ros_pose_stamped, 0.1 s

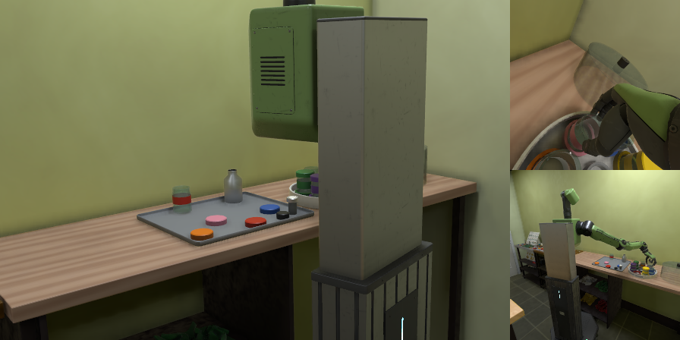R 432 -718 88, 0 0 -100, -28 -96 0, 43, tips 15 16 124, 23 75 125, 6 75 125, -10 43 55. Base. Camera -630 952 496, 63 -75 -21, -77 -64 -3
pose: {position: {x: 0.4320, y: -0.7175, z: 0.0883}, orientation: {x: -0.990, y: 0.142, z: -0.002, w: 0.000}}
gripper: {position: 0.0435}
thumb: {thumb_x: 0.0153, thumb_y: 0.0164, thumb_z: 0.1242}
index: {index_x: 0.0234, index_y: 0.0750, index_z: 0.1253}
middle: {middle_x: 0.0062, middle_y: 0.0747, middle_z: 0.1253}
ring: {ring_x: -0.0098, ring_y: 0.0428, ring_z: 0.0553}
base: {forward: 0.0000, left: 0.0000, turn_left: 0.000}

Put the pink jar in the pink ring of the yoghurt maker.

pose: {position: {x: 0.4323, y: -0.7173, z: 0.0892}, orientation: {x: -0.990, y: 0.142, z: -0.002, w: 0.000}}
gripper: {position: 0.0285}
thumb: {thumb_x: 0.0163, thumb_y: 0.0284, thumb_z: 0.1232}
index: {index_x: 0.0224, index_y: 0.0690, index_z: 0.1243}
middle: {middle_x: 0.0062, middle_y: 0.0687, middle_z: 0.1243}
ring: {ring_x: -0.0098, ring_y: 0.0428, ring_z: 0.0552}
base: {forward: -0.0001, left: 0.0000, turn_left: 0.000}
